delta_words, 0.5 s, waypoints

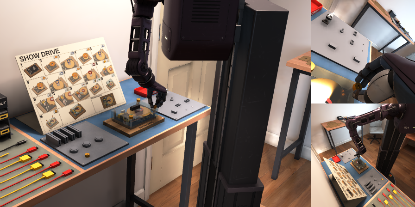R 37 678 1479, 0 100 1, 84 -1 54, 10, tips 12 25 105, 20 48 105, 6 48 105, -8 34 55, -18 33 50. Base. Camera 754, 2 41 91, 100 -6 0

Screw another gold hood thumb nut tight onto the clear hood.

R right 1 near 1 cw 70 close 10t502510497i499496499m499498499r500500496l501500497 B500500500
